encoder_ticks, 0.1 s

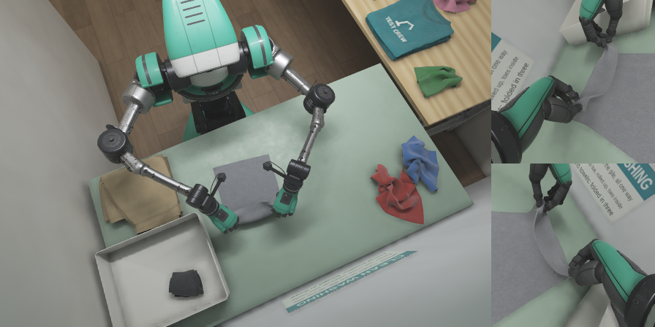R joints 118 37 -100 85 91 -51 14, 654 -78 85, 0 0 -100, 80 59 0, 0, tips 14 46 122, 16 60 126, 3 55 124, -12 51 122, -28 54 109. L joints 93 37 -64 83 75 -69 3, 663 111 86, 0 -1 -100, -79 62 -1, 0, tips 23 -42 123, 26 -56 126, 4 -55 126, -12 -49 121, -28 -51 109. Torso joints 135. Base. Camera 791 -33 1206, -28 6 -96, 29 96 -2
3391,2468,907,3018,3089,1462,2207,0,14,46,122,16,60,126,3,55,124,-12,51,122,-28,54,109,3107,2473,1316,2991,2904,1266,2088,0,23,-42,123,26,-56,126,4,-55,126,-12,-49,121,-28,-51,109,135,0,0,2048

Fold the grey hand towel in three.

3389,2503,903,3084,3058,1482,2243,0,19,72,107,19,38,117,4,48,121,-12,51,122,-28,54,109,3085,2509,1321,3056,2898,1277,2108,0,20,-72,107,19,-37,117,4,-45,120,-12,-49,121,-28,-51,109,135,0,0,2048
